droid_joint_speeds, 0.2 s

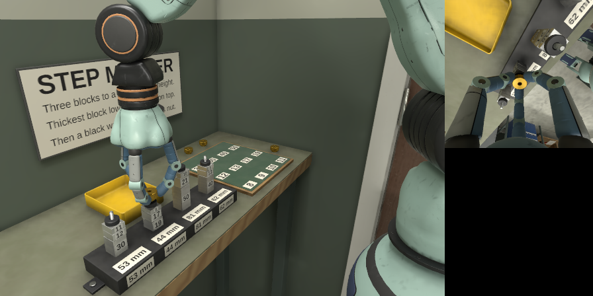R joints -26 15 113 -4 45 -152, 378 185 89, 0 0 -100, -100 -2 0, 19, tips 0 -16 146, 15 9 146, -16 10 146. Torso joints 271. Base. Camera 12 482 354, 54 -75 -38, -82 -58 -1

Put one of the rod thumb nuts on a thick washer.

[0.02, -0.01, 0.01, 0.03, 0.02, 2.11, 0.97, 0.000, 0.000, 0.000, 0.000, 0.000, 0.000, 0.000, 0.000, 0.000, 0.000, 0.000, 0.000, 0.00]
